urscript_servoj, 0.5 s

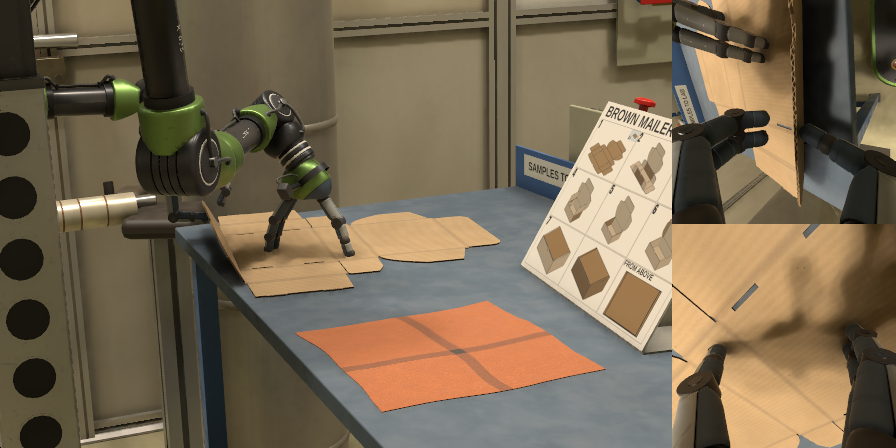R joints -51 2 96 -40 -99 -91, 379 34 17, 0 0 -100, -71 70 0, 126, tips 0 -75 146, 12 74 147, -12 74 147. L joints 2 -48 135 1 -85 -23, 256 190 59, 62 -24 -74, -69 27 -67, 29, tips 0 24 130, 12 -22 130, -12 -23 131. Torso joints 664. Base. Camera -243 -1759 536, 34 91 -25, 93 -36 -4
servoj([-0.8842, 0.0289, 1.6744, -0.7045, -1.7295, -1.5851]) # right
rq_move(0) # right
set_thumb([0.000, -0.075, 0.146]) # right
set_index([0.012, 0.074, 0.147]) # right
set_middle([-0.012, 0.074, 0.147]) # right
servoj([0.0370, -0.8382, 2.3589, 0.0111, -1.4881, -0.4074]) # left
rq_move(196) # left
set_thumb([0.000, 0.024, 0.130]) # left
set_index([0.012, -0.022, 0.130]) # left
set_middle([-0.012, -0.023, 0.131]) # left
set_torso([0.664])
set_base([0.000, 0.000, 0.0000])

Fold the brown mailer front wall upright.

servoj([-0.8599, 0.0578, 1.6503, -0.7221, -1.7214, -1.6158]) # right
rq_move(3) # right
set_thumb([0.000, -0.073, 0.146]) # right
set_index([0.012, 0.073, 0.147]) # right
set_middle([-0.012, 0.066, 0.150]) # right
servoj([0.0368, -0.8377, 2.3596, 0.0111, -1.4893, -0.4071]) # left
set_middle([-0.012, -0.022, 0.131]) # left
set_base([0.000, 0.000, -0.0001])
